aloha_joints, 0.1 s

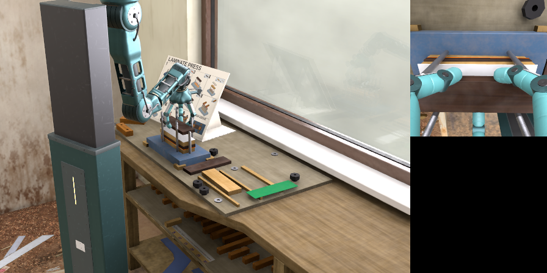R joints -4 3 111 23 -81 147, 438 68 147, 0 0 -100, -76 -65 0, 61, tips 0 -33 151, 27 15 151, -45 26 153. Torso joints 788. Base. Camera -1153 -1324 926, 73 58 -37, 62 -78 0
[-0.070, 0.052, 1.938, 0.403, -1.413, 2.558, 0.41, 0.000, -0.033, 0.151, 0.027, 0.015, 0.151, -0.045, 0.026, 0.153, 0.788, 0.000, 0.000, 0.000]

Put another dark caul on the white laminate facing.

[-0.072, 0.030, 1.861, 0.410, -1.318, 2.519, 0.31, 0.000, -0.030, 0.150, 0.018, 0.010, 0.147, -0.030, 0.017, 0.150, 0.788, 0.000, 0.000, 0.000]
